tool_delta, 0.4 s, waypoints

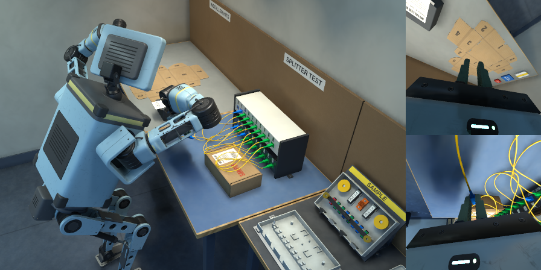R -68 1038 1367, 40 87 -28, 57 0 82, 11. L -369 874 1838, 24 92 31, -79 0 61, 19. Base. Camera 1149, 0 61 80, 100 0 0

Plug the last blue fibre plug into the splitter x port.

R454595442473499456489 L500500500 B500500500
